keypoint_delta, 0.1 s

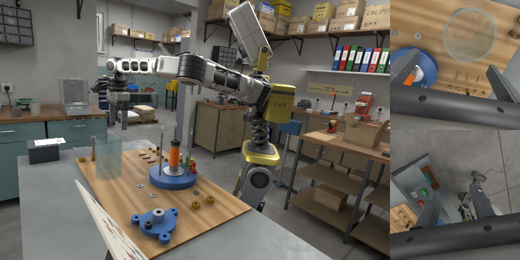R 16 151 1492, 0 100 0, 88 0 47, 47. L -276 223 831, 1 100 0, -62 1 79, 110. Base. Camera 1301, 2 26 96, 100 -9 0

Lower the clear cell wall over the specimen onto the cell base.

R500500500 L470516499498500499498500499 B500500500
